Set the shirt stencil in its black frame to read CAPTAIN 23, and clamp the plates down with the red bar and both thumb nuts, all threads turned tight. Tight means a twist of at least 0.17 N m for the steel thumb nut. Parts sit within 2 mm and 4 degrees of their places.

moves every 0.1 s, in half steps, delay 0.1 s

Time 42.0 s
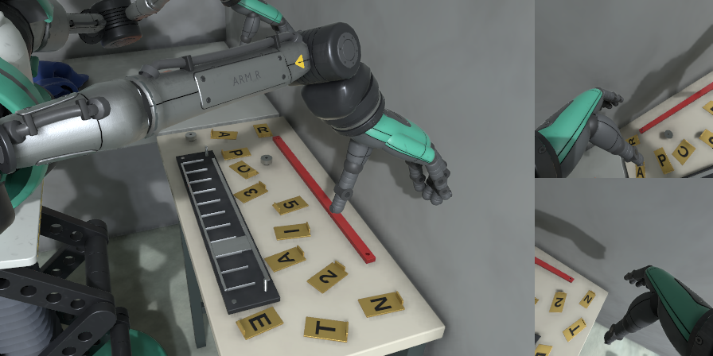C535 R536587372500600501595500531096t515488623i521606624m504606625r487607622l472604602e453533304 L501590493501600500405500468096t515512623i521394624m504394625r487393622l472396602e416583528

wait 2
Li501500500r500511501l500502501
Li502500500m501500500r500542494l502524507
Li502500500m502500500r502563467l506554496
Lr503550448l507560468
Ll505537455
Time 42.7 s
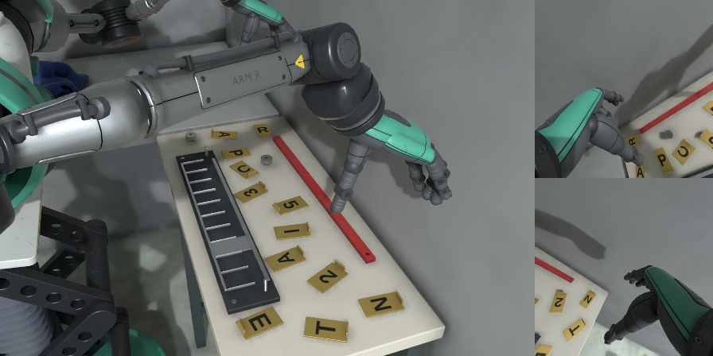C535 R536587372499600501595500531096t515488623i521606624m504606625r487607622l472604602e453533304 L500590493501600500405500468096t515512623i523394624m506394625r489458590l477451597e416583528

Ll501510465
Ll500500486
Lr500499495l500499494
hold
Ri501500500r500489501l500498501
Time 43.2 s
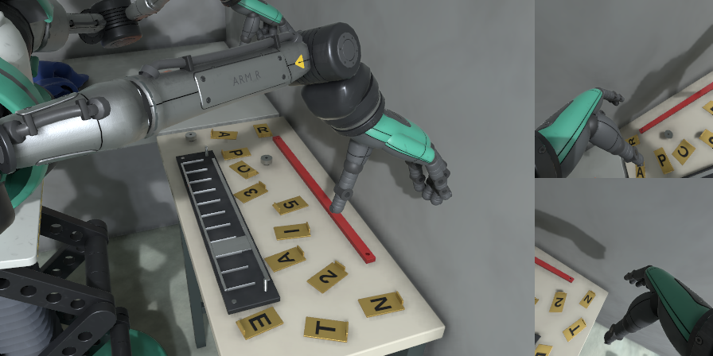C535 R536587372499600501595500531096t515488623i521606624m504606625r487607622l472604602e453533304 L501590493501600500405500468096t515512623i523394624m506394625r490460567l479461560e416583528

Ri502500500m501500500r500458494l502476507
Ri502500500m502500500r502437467l506446496
Rm502500500r503451448l507440468
Rl505463455
Rl501490465
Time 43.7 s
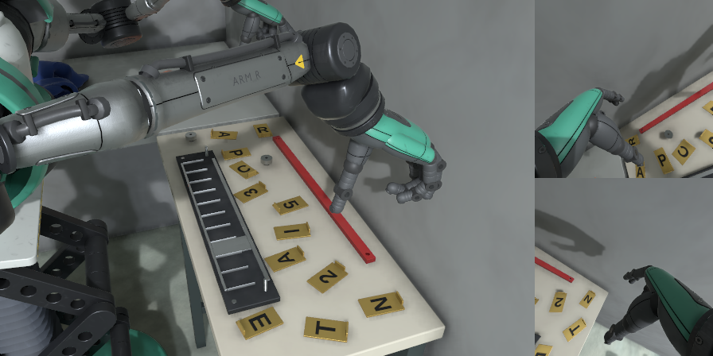C535 R536587372499600501595500531096t515488623i523606624m506606625r490540574l479538576e453533304 L500590493501600500405500468096t515512623i523394624m506394625r490460566l479461560e416583528

Rl500500486
Rr500500495l500501494
hold
R500502500 L500502500
Re501486503 Le492492499
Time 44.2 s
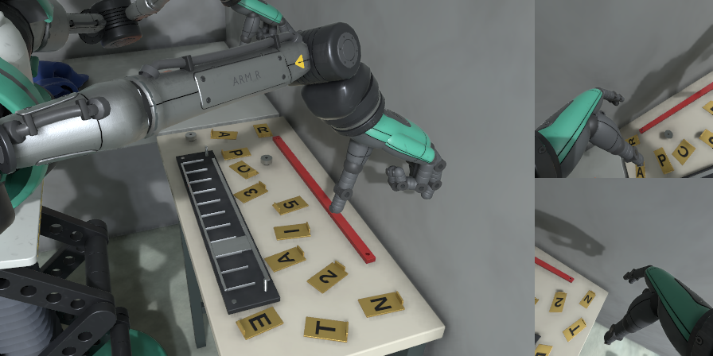C535 R536587372499600501595500531096t515488623i523606624m506606625r490540566l479539560e453533304 L501590493501600500405500468096t515512623i523394624m506394625r490460566l479461560e416583528

Re501476503 Le487484499
Re501468503 Le484478498
Re503468503 Le482480497
Re502462505 Le480474496
R500502500e504458506 L500504500e480472496
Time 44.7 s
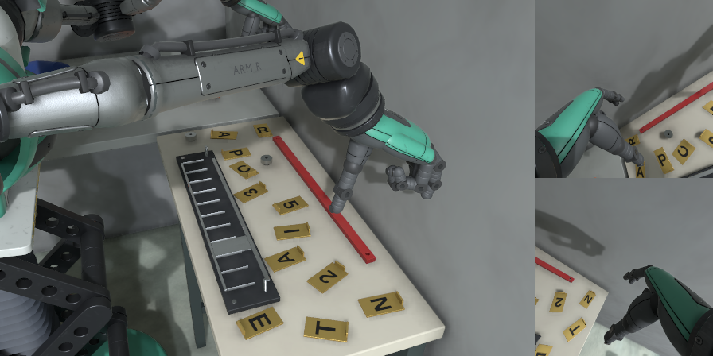C535 R536587372499600501595500531096t515488623i523606624m506606625r490540566l479539560e453525305 L501590493501600500405501468096t515512623i523394624m506394625r490460566l479461560e412578528

Re505456509 Le480470496
R498502499e506456507 L498502499e480470496
Re508456508 Le481468494
Re509456510 Le481466494
Re509456510 L500500500e483466495
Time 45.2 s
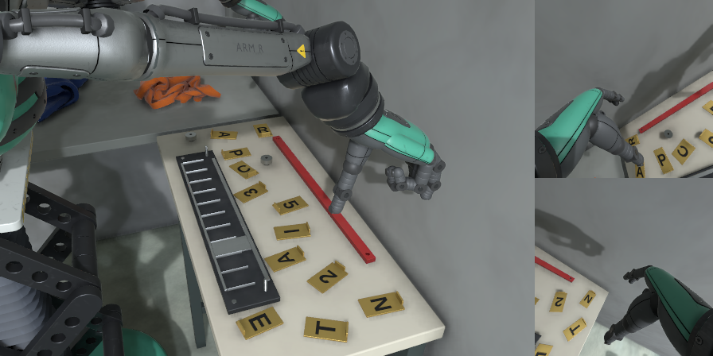C535 R536587372499600501595500531096t515488623i523606624m506606625r490540566l479539560e455514307 L500590493500600500405500468096t515512623i523394624m506394625r490460566l479461560e407570526

Re509458510 Le484468496
Re509462510 Le485468494
R498498499e511462511 Le485468494
R498498499e510466508 Le487470495
Re510472508 L498498499e489476495
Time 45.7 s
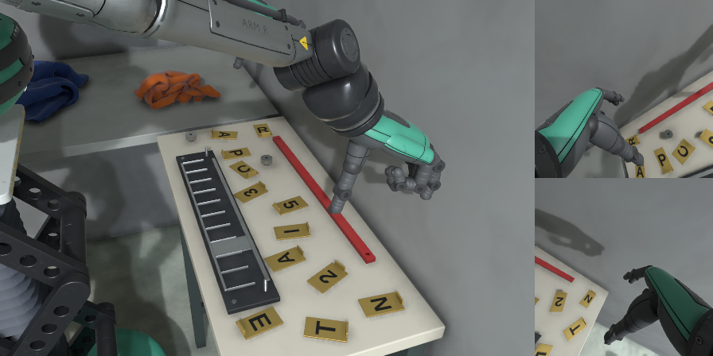C535 R536587372499600500595500531096t515488623i523606624m506606625r490540566l479539560e457504309 L501590493500600500405500468096t515512623i523394624m506394625r490460566l479461560e404562525

Re508480508 Le493482497
R500498500e505484504 Le494486498
Re503490503
hold
hold
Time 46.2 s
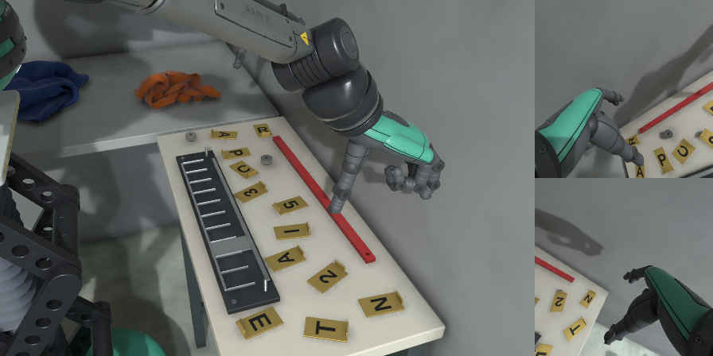C535 R536587372500600501595500531096t515488623i523606624m506606625r490540566l479539560e459500311 L500590493500600500405500468096t515512623i523394624m506394625r490460566l479461560e403559524

hold
hold
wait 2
R498498495
R497502481498498499500
R493510465496498500500e484520472
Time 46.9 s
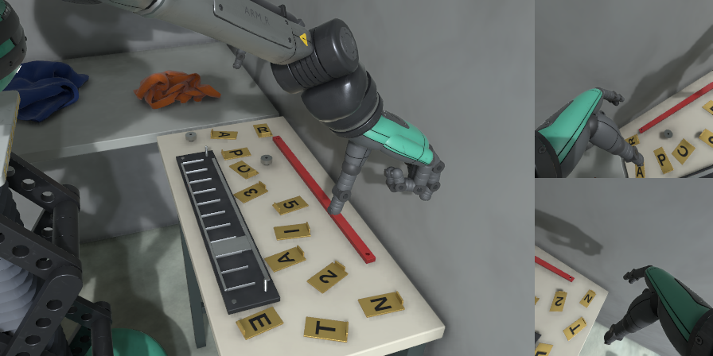C535 R535587371500600500595500531096t515488623i523606624m506606625r490540566l479539560e458501309 L500590493500600500405500468096t515512623i523394624m506394625r490460566l479461560e403559525

R488516452496498500500e474534459
R479526441496496500500e464546450
R472536438496494500500e459560448
R467544445495492502500e451572445
R459550459497490503500e449582451
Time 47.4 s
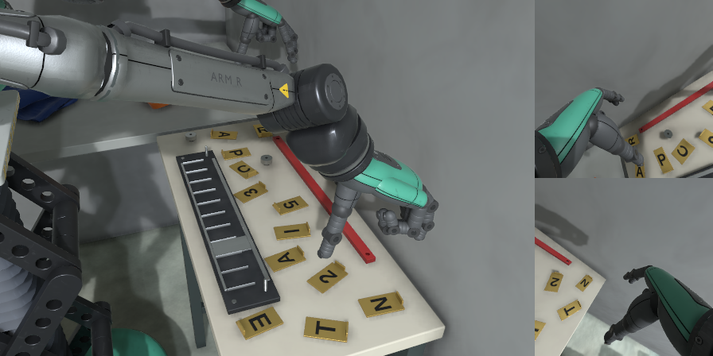C535 R530595357499600496594502535096t515488623i523606624m506606625r490540566l479539560e449514297 L500590493501600500405500468096t515512623i523394624m506394625r490460566l479461560e403558524

R451558477497486503500e450594460
R450560496499482502500e451600471
R450558516501480503500e459602485
R454552533504478502500e465600496
R458542548504478500500e470594505
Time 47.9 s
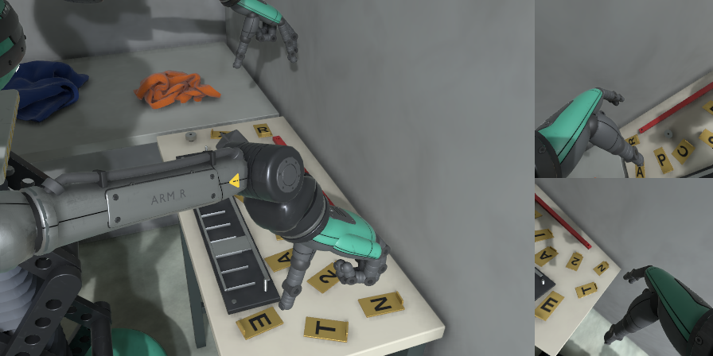C535 R518609357498600496587504550096t515488623i523606624m506606625r490540566l479539560e437539291 L500590493501600500405500468096t515512623i523394624m506394625r490460566l479461560e403558524

R464534550505480498500e474584511
R471524549505482498500e481568514
R477516540505486498500e486548512
R486508529503490499500e494532510
hold
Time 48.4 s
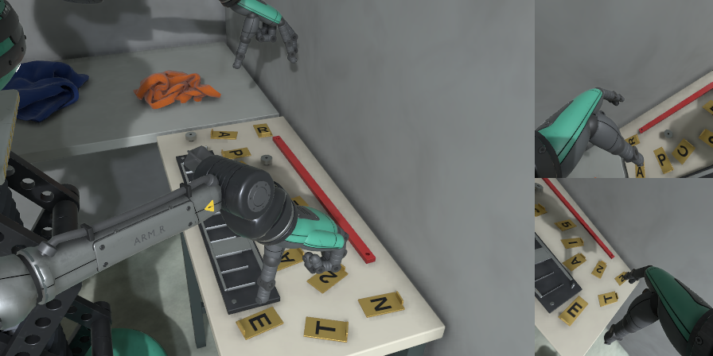C535 R511615368500600500579500562096t515488623i523606624m506606625r490540566l479539560e433555294 L500590493500600500405500468096t515512623i523394624m506394625r490460566l479461560e403558524

R498500504
hold
hold
R502500501i500498501 Li501502501
R504502506t500506501i500491501m500494500 L494506504500502500500t500494501i500509501m500506500
R508506512t500511501i500486501m500488500 L487516510500504500500t500489501i500514501m500512500
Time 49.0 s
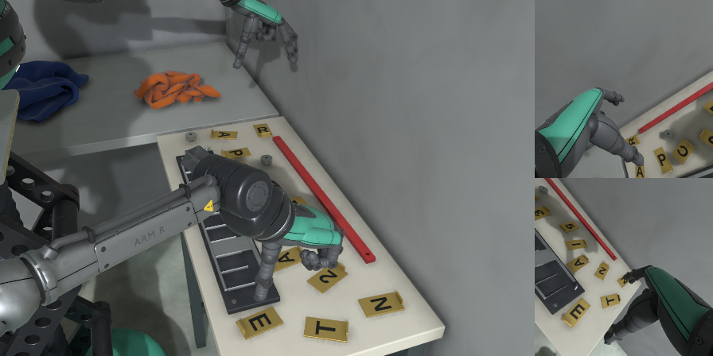C535 R511616369500600500578500562096t515489623i523602625m506605625r490540566l479539560e433556294 L500590493501600500405500468096t515511623i524398625m506395625r490460566l479461560e402558525

R511510520t500512501i501488500m500488500 L479526515501506498500t500488501i500512500m500512500
R515512526501498498500t500513500i501490500m500488500 L475532518501508498500t500487500i500510500m500512500
R516514528t500512500i500489500m500488500 L470536520501510498500t500488500i500511500m500512500
R518516529t500513500i500489500m500488500 L469536522498510499500t500487500i500511500m500512500
R519516532500498500500t500513500i500489500m500488500 L469538522498510499500t500487500i500511500m500512500
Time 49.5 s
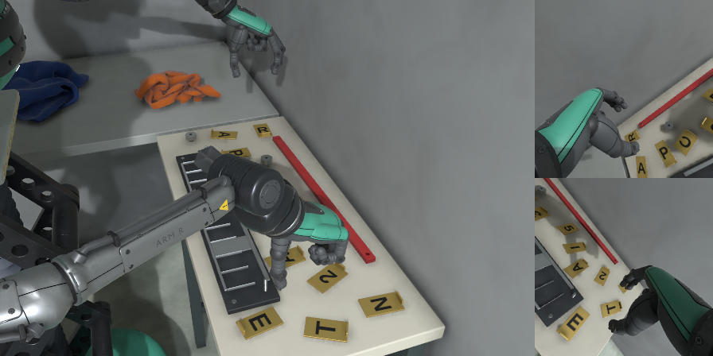C535 R515619375500600500578500563058t515510624i524581626m506584625r490540566l479539560e436565300 L494598498502600500403502475058t515490624i523418626m506416625r490460566l479461560e392558528

R519516532t500511500i500488500m500488500 L469538522501510498500t500489500i500512500m500512500
R517514531t500510500i500487500m500488500 L469540522501510498500t500490500i500512500m500512500
R518516529501498498500t500509500i500487500m500488500 L469540522501510498500t500491500i500513500m500512500
R517514531t500510500i500494500m500488500 L469538522499510497500t500490500i500506500m500512500
R517516531t500510500i500494500m500495500 L469538522501510498500t500490500i500506500m500505500
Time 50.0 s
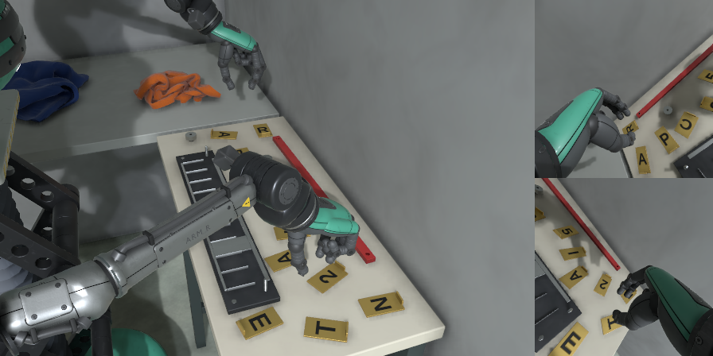C535 R520623383500600500577499564023t515526625i524564626m506565626r490540566l479539560e440573308 L486609503504600500401504484024t515474625i523436626m506435626r490460566l479461560e381556531

R518516529502498501500t500504500m500495500 L469538522501510498500t500496500m500505500
R518516529t500504500 L469540522500510500500t500496500
R520514530t500502499i500497499m500497499 L468538524498510499500t500498499i500503499m500503499
R519514532501498498500t501508498i499496498m500495498r500501498l500500498 L469538522499510497500t501492497i500505498m500504498r500500498l500500498
R517516531t500501500i500501500m501500500r500501500l501500500 L469538522499510497500t500499500i500500499m501500500r499500500l501500500
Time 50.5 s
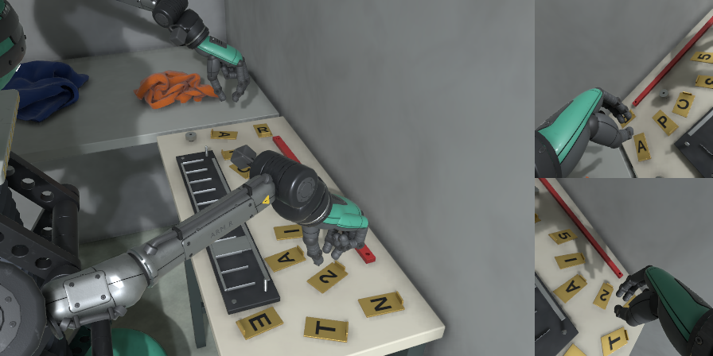C535 R525627391500600501576499565010t515534624i524558625m506559625r490540566l478539559e445578316 L479618509505600500400505493010t516466623i524442625m506441625r490460566l479461559e373552533

R517516531i500502501m500501501 L469540522501510498500i500498501
R518516529t499498501m500502501r500500501l500500501 L469538522501510498500m500498501r500500501l500500501
R518514529501498498500 L469538522501510498500
R518516529 L471536523500510500500
R517518527 L473540519498508499500
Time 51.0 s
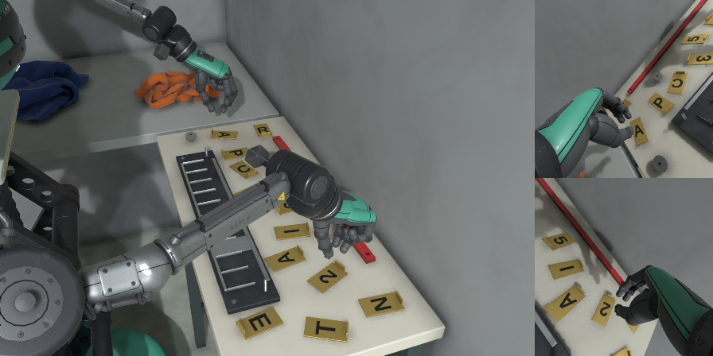C535 R529632398501600502575498566011t515534624i524560626m506560625r490541566l479539560e449581325 L471628515506600500400506502012t515467624i524440626m506440625r490460566l478461560e368549533

R513534521500498500500 L477552514499506497500
R508546516 L480564511501506498500
R504536510 L489546506500504500500
L497518503
hold
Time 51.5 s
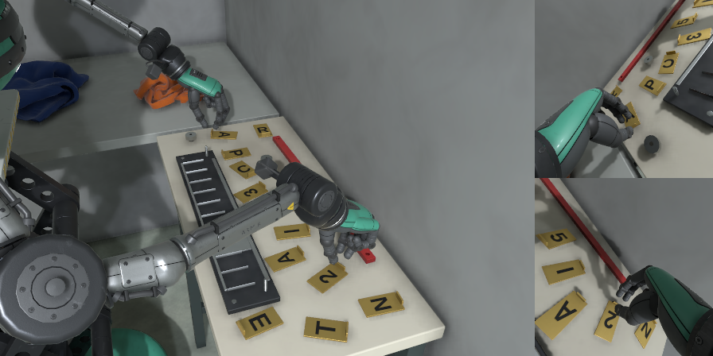C535 R532639402500600502574498567011t515534624i524560626m506560625r490541566l479539560e450583330 L467639517507600499400507506012t515467624i524440626m506440625r490460566l478461560e368551532

hold
hold
R500500500
L502506501
L504516502
L504522502
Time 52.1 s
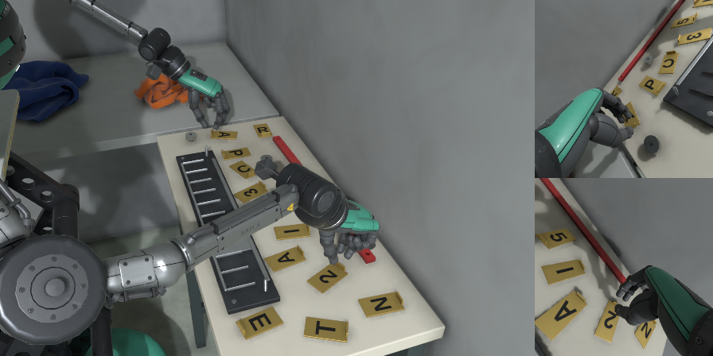C535 R532639402501600502574498567011t515534624i524560626m506560625r490541566l479539560e450583330 L467640517507600499400507506012t515467624i524440626m506440625r490460566l478461560e368552532

L502520501503498499500
L500516500
L500510500
L500506500
hold
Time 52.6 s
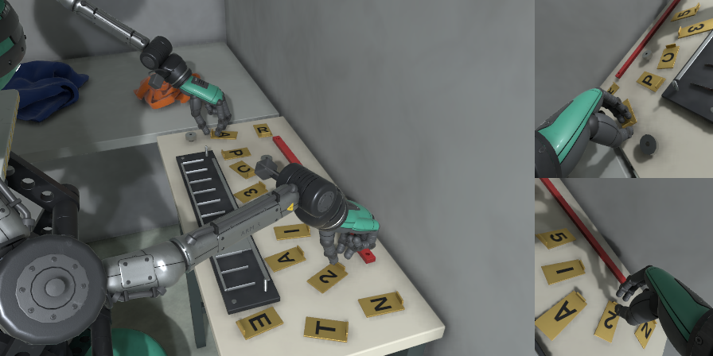C535 R532639402501600502574498567011t515534624i524560626m506560625r490541566l479539560e450583330 L468644517508600500400508505012t515467624i523440626m506440625r490460566l478461560e369555531

hold
Lt500495500i500505500m500505500
hold
L498504499499500502500t500495500i500506500m500505500
Lt500500499i500507499m500505500
Lt500498499i500505499m500503500
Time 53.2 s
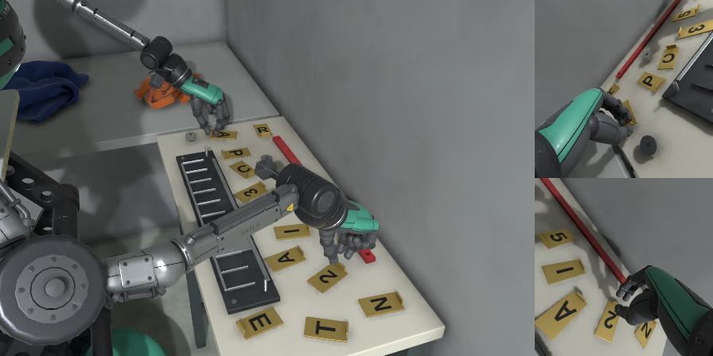C535 R532639402501600502574498567011t515534624i524560626m506560625r490541566l479539560e450583330 L468644517508600500400508505004t515464625i524446626m506446626r490460566l478461560e369555531

Lt501492497i499504498m500502498r500500499l500500499
Lt501485495i498505497m500503497r500500497l501500497
Lt502482494i498506497m500505497
L497492501r500500497l501499497
L499472502i499507497m499506497r500500497
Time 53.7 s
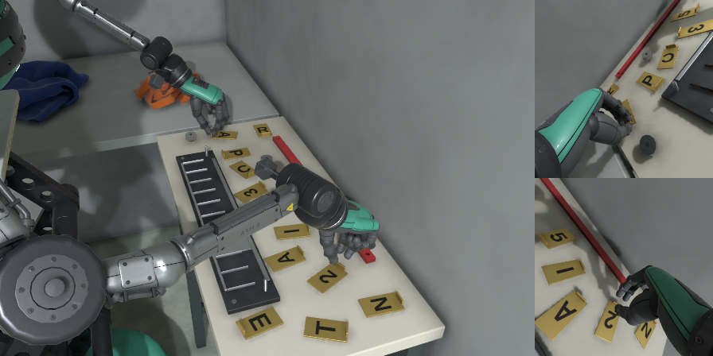C535 R532639402501600502574498567011t515534624i524560626m506560625r490541566l479539560e450583330 L468644517507600500400507505000t515461624i523448625m507447624r490460563l479461557e369555531

L499448491501498498500t502486495r500500497l500500498
L495432470500494496500r500500497l500500498
L489442443500488496500
L487468421500484494500r500499497l500499498
L485492407501482492500e493528491
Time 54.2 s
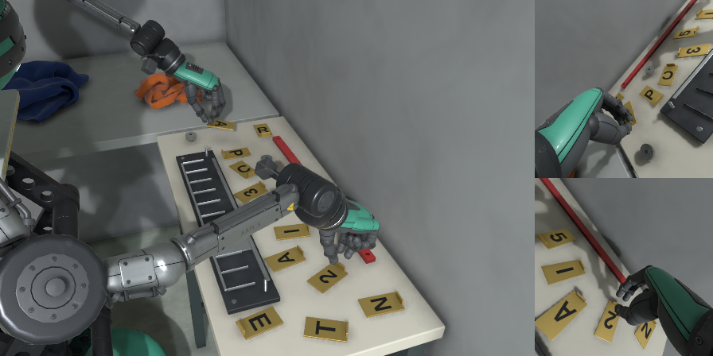C535 R532639402501600502574498567011t515534624i524560626m506560625r490541566l479539560e450583330 L466632507510599501401510498000t515461624i524448625m506447624r490460559l479460553e364551532

L483498400500480489500
L484498398500478489500r500499498l500499498
L485496396500476489500
L484496398502478490500
L483498400502478490500r499498499
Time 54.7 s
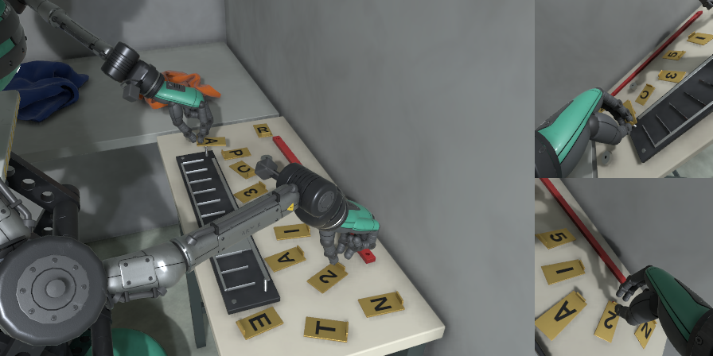C535 R532639402501600502574498567011t515534624i524560626m506560625r490541566l479539560e450584330 L462632482519598504404519479000t515461624i524448625m506447625r490459556l478458551e364566525

L486514414502482490500
L490542431503486493500
L493548454502490496500
L496528479
L498506495
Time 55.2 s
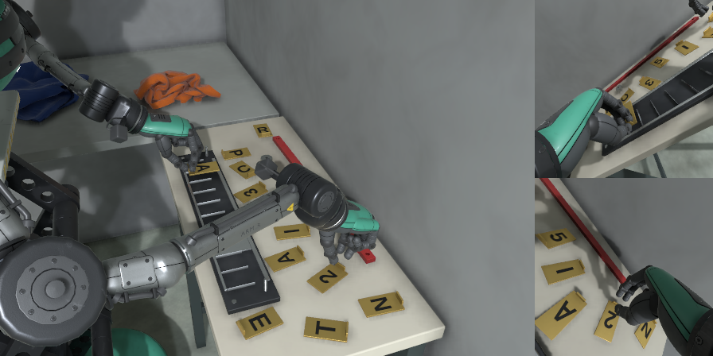C535 R532639402501600502574498567011t515534624i524560626m506560625r490541566l479539560e450584330 L460639467523597508408524468000t515461624i524448625m506447625r490457556l478458551e364582512

hold
hold
R503510499 L500506500506498496500e504502495
R503518497 L501510498509496493500
R503520497 L501512498507496494500
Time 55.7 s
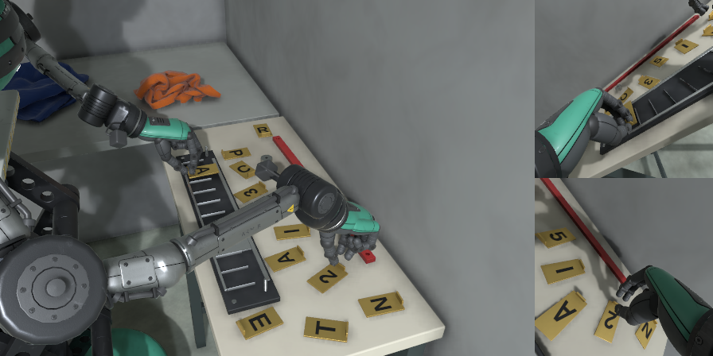C535 R532641402501600502574498567011t515534624i524560626m506560625r490541566l479539560e450584331 L460640467525596511409528468000t515461624i524448625m506447625r490457556l478458551e364583511

R503518499 L500512500502498501500
R501514498 L501506503496498516500
R500508500 L503504503490500528500
L504504502489500532500
L504502500491500527500
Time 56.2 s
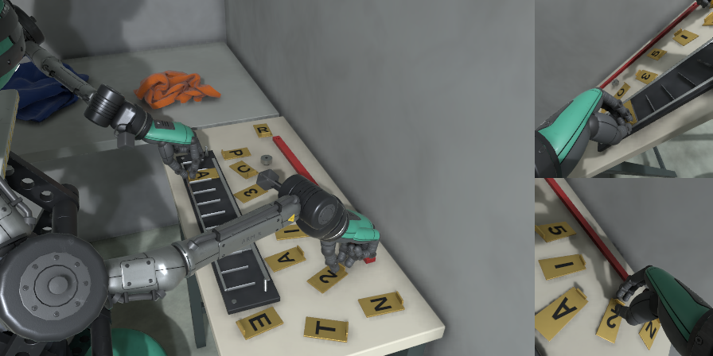C535 R532644402501600502574498567011t515534624i524560626m506560625r490541566l479539560e450584332 L460642467511599507407513466000t515460624i524448625m506447625r490457556l478458551e368583511

L503500499495500517500
hold
hold
hold
Rt500505500i500494500m500495500 Lt501493498i499504499m500504498
Lt499500500i500501500m500501500
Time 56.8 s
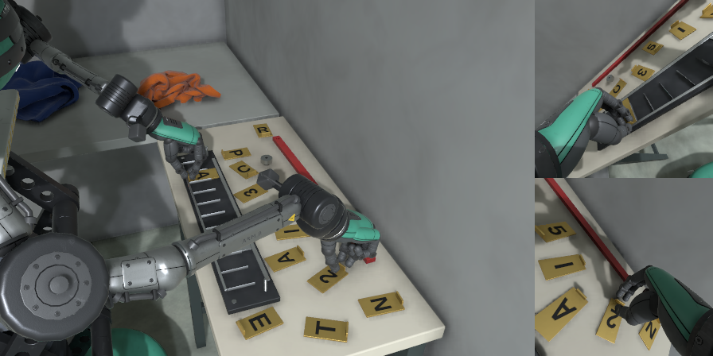C535 R532644402501600502574498567010t515534624i524559626m506559626r490541566l479539560e450584332 L460642467503600505406505466000t515461624i524448625m506447624r490457556l478458551e370584510

Rt500505500i500493499m500495500 Lt500501500i500499500m500499500
Rt500505500i500498499m500499500 Lt500501500i500498500m500498500
Rt500505500 Lt500502500i500497500m500498500
Rt500503499i499497499m500497499 L500500500t500502500i500497500m500497500
Rt501508496i498493498m500494497r500500498l500500498 Li500497500
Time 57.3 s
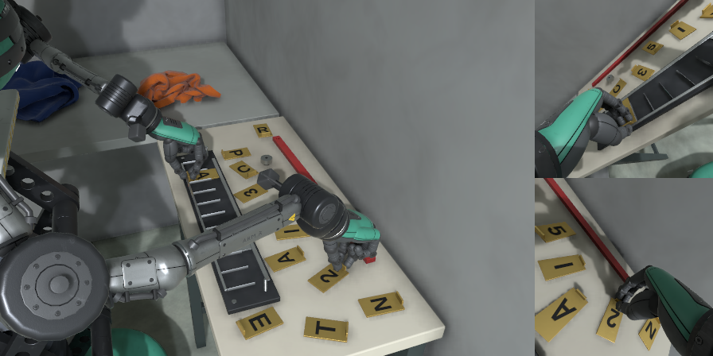C535 R532644402501600502574498567001t515540625i524556626m506556626r490541566l479539560e450584332 L460642467503600505406505466005t515464624i524445625m506444625r490457556l478458551e370584511

Rt502514494i498490497m499491496r500500497l501500497 Li500497500
Rt502516494i498490497m499491496
Rm499492496r500500497l501501497
R500490500t502516494r500500497 L500492500
R500470500l500500498 L500476500
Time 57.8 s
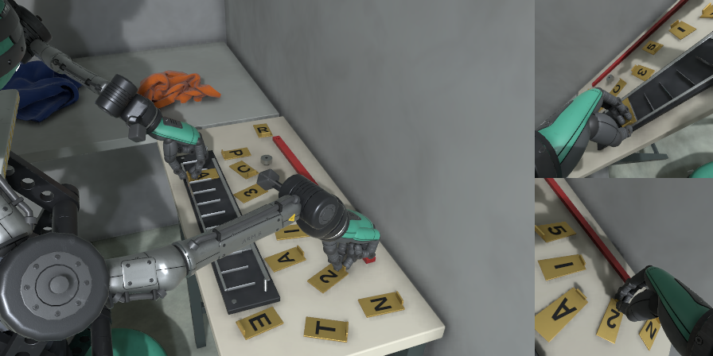C535 R532643402500600502574498567000t515540624i524553626m506553625r490541562l479540555e450584332 L460642467503600505406505466007t515465624i524442625m506443625r490457556l478458551e370584511

R494448500500490500500r500500497l500500498 L507462509i500499500m500499500r500502502l500501502
R483436499500472500500 L519456527t500501500m500498500r500501504l500501503
R468448500497450501500m500493497r500500497l500501498 L531464550499502497500i500498500r501503505l501503504
R454474500497428501500 L542482570497504497500t500502500r500501506l501501505
R444492500497412503500 L551496580497504497500m500499500r500500504e511466535
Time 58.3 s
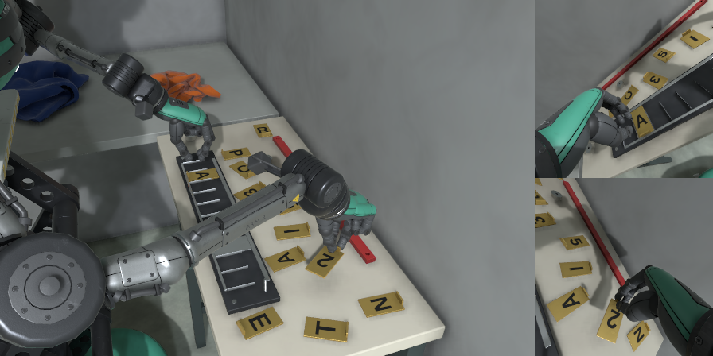C535 R526632402500600501550499587000t515540624i524553626m507554625r491540558l479541553e452579325 L466634476505600504406506467010t515466624i524440625m506441625r490460561l479461555e371579516

R440500499497404503500r499501498l500501499 L554500583r500499503l500500503
R436500502498402504500 L548512576499502497500r500500502
R435500501499400502500 L537534561497502497500r500500502l500500502
R435498501497400501500r500502499l500500499 L524540540499502497500
R435498501497400501500 L510524517r500500501
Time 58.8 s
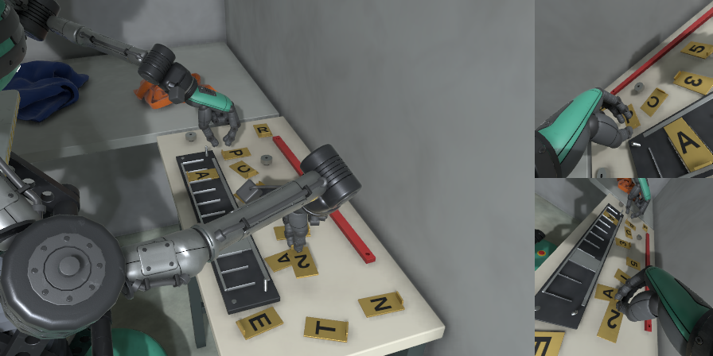C535 R510632402501600498467502595000t515540624i524553626m507554625r490542556l478542551e458576328 L477639493507600502405507469012t515467624i524440625m506440625r490459565l478461559e374575520

R435498501497400501500
R433498500498398499500
R433498500498398499500
R433498500498400499500
R436498502498402499500
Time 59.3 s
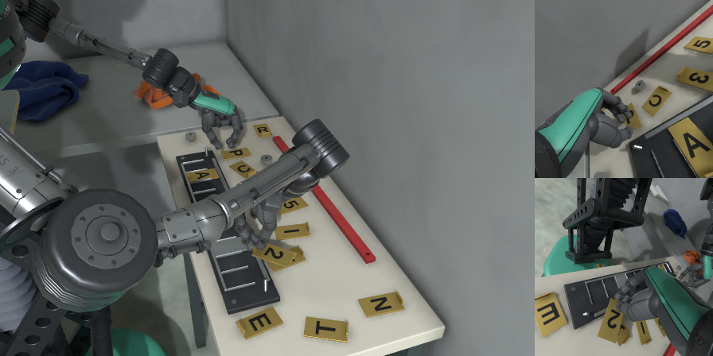C535 R494632402504600499407504535000t515540624i524553626m507554625r490543556l478541551e463575335 L477639493507600503405507469012t515467624i524440625m506440625r490459566l478461559e374576519

R439498501499406497500e517490522
R445512501499416497500e519486517
R455534499498432499500e512494518 L500500500
R470540498499456502500
R487522499500480500500
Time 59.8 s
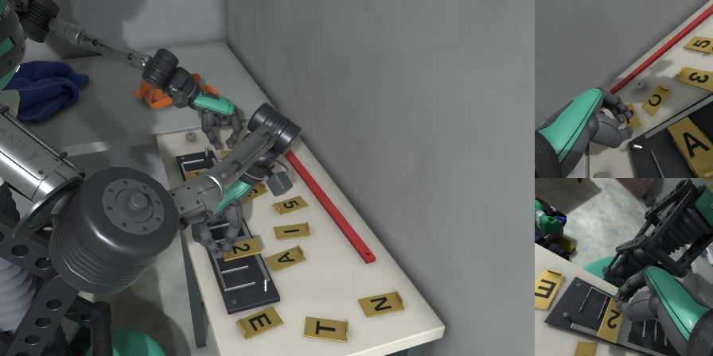C535 R481637402505600502404506471000t515540624i524553626m507554625r490543556l478541551e465573339 L477640493507600503405507469012t515467624i524440625m506440625r490459566l478461559e374576519

hold
hold
R499502497501506498500 L500510500498500499500
R499504497501512498500 L500520500
R499506497 L498524499
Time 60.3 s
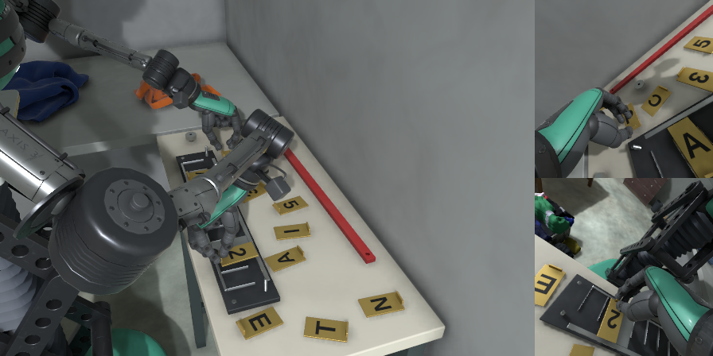C535 R481639401507600502404507473000t515540624i524553626m507554625r490543556l478541551e465574339 L477642493507600502405507469012t515467624i524440625m506440625r490459566l478461560e374576519

R501506498 L499518497
R500508500 L500514500500498500500
R500508500 L500508500
R500506500497500507500
R500506500495500513500
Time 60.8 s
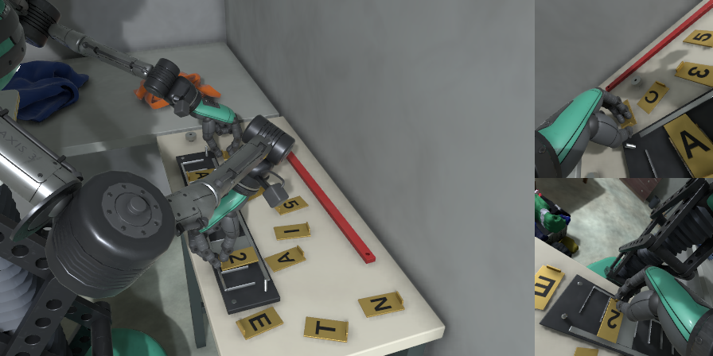C535 R481640401505600502404505474000t515540624i524553626m507554625r490543556l478541551e465574340 L477645493507600502405507468012t515467624i524440625m506440625r490459566l478461560e374578518

R500504500495500513500 Li499500501m500500501
R500502500496500509500
Lm501499501
hold
hold
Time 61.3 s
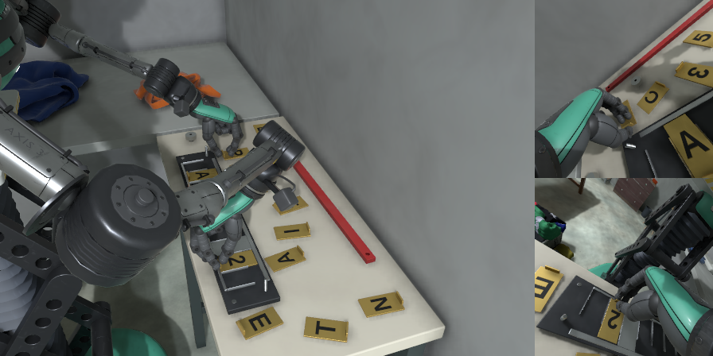C535 R481641401498600499403498474000t515540624i524552626m507553625r490543556l478541551e465575343 L477644493507600502405507468011t515467624i523440626m507440625r490459566l478461560e374578518

Rt501508497i499496498m499496498 Lt500496500i501506500m500505500
Rt500501500i500500501m500499500
Rt500499500i500501500m500501500 Li500507500m499506500
Rt500499500i500502500m500502500 Lt500501500i499506499m500506500
Rt500499499i500505500m500503500 Lt501496499i499504499m500501499
Rt500499500i500505500m500503500 Lt501489496i499505497m500503497r500500498l501500498
